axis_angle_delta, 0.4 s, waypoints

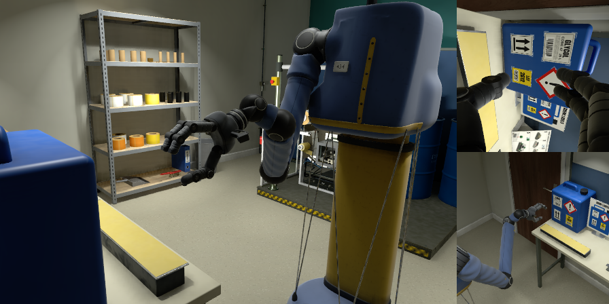R 948 -28 266, 91 -4 -42, 42 -2 91, 70, tips 0 -47 177, 15 46 178, -15 46 178. Base. Camera 1397 573 482, -69 -68 -25, -71 71 1

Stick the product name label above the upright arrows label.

done
